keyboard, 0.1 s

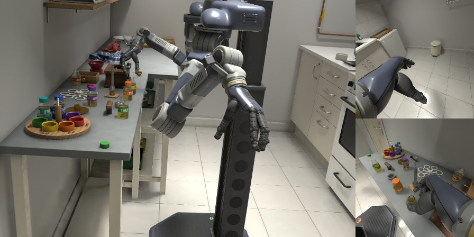R -198 436 1855, 28 81 -52, -88 0 -48, 23, tips 15 20 125, 15 73 126, 6 43 74, -10 40 66, -21 39 60. L 172 360 880, -21 91 -36, -68 12 72, 96, tips 15 12 123, 21 -106 124, 4 -106 125, -13 -107 122, -28 -104 102. Base. Camera 546, 2 34 94, 100 -7 0

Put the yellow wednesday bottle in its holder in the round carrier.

R> f3 s1 x1
